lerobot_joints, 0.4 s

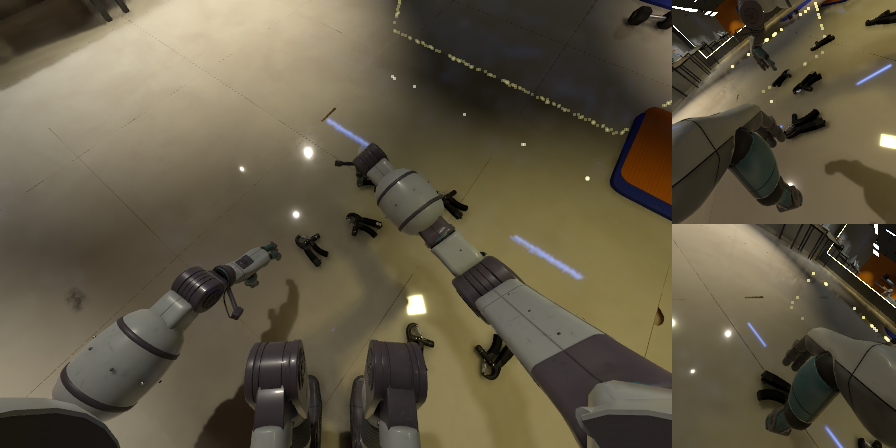R joints 70 18 -40 83 -1 -65 53, 857 -106 138, 0 0 -100, 98 -20 0, 87, tips 22 5 153, 30 113 155, 6 113 154. L joints 14 43 -14 124 26 -41 -1, 455 239 153, 0 1 -100, -83 55 0, 87, tips 21 -5 154, 30 -113 155, 6 -113 154. Torso joints 14. Base. Head 0 69. Camera 322 0 917, 36 0 -93, 0 -100 0
{"right_j1.pos": 69.6, "right_j2.pos": 18.4, "right_j3.pos": -40.4, "right_j4.pos": 82.7, "right_j5.pos": -1.0, "right_j6.pos": -64.8, "right_j7.pos": 53.1, "right_grip.pos": 73, "right_thumb_x.pos": 21.7, "right_thumb_y.pos": 5.3, "right_thumb_z.pos": 153.5, "right_index_x.pos": 29.7, "right_index_y.pos": 112.9, "right_index_z.pos": 154.6, "right_middle_x.pos": 5.9, "right_middle_y.pos": 113.3, "right_middle_z.pos": 154.5, "left_j1.pos": 14.2, "left_j2.pos": 43.4, "left_j3.pos": -13.8, "left_j4.pos": 123.8, "left_j5.pos": 26.1, "left_j6.pos": -40.5, "left_j7.pos": -1.3, "left_grip.pos": 73, "left_thumb_x.pos": 21.5, "left_thumb_y.pos": -5.1, "left_thumb_z.pos": 153.5, "left_index_x.pos": 29.8, "left_index_y.pos": -112.5, "left_index_z.pos": 154.7, "left_middle_x.pos": 5.9, "left_middle_y.pos": -112.9, "left_middle_z.pos": 154.5, "t1.pos": 14.4, "forward.pos": 0.0, "left.pos": 0.0, "turn_left.pos": 0.0, "pan.pos": 0.1, "tilt.pos": 68.7}

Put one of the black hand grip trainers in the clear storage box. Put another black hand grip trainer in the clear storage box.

{"right_j1.pos": 69.2, "right_j2.pos": 20.0, "right_j3.pos": -39.4, "right_j4.pos": 77.9, "right_j5.pos": -0.9, "right_j6.pos": -59.9, "right_j7.pos": 54.9, "right_grip.pos": 76, "right_thumb_x.pos": 21.7, "right_thumb_y.pos": 2.7, "right_thumb_z.pos": 153.4, "right_index_x.pos": 29.7, "right_index_y.pos": 113.3, "right_index_z.pos": 154.7, "right_middle_x.pos": 5.9, "right_middle_y.pos": 113.4, "right_middle_z.pos": 154.5, "left_j1.pos": 33.0, "left_j2.pos": 42.7, "left_j3.pos": -29.2, "left_j4.pos": 114.8, "left_j5.pos": 35.1, "left_j6.pos": -42.6, "left_j7.pos": -12.9, "left_grip.pos": 75, "left_thumb_x.pos": 21.5, "left_thumb_y.pos": -2.6, "left_thumb_z.pos": 153.5, "left_index_x.pos": 29.8, "left_index_y.pos": -111.9, "left_index_z.pos": 154.9, "left_middle_x.pos": 5.9, "left_middle_y.pos": -112.0, "left_middle_z.pos": 154.5, "t1.pos": 13.7, "forward.pos": 0.0, "left.pos": 0.0, "turn_left.pos": 0.0, "pan.pos": 0.2, "tilt.pos": 68.6}
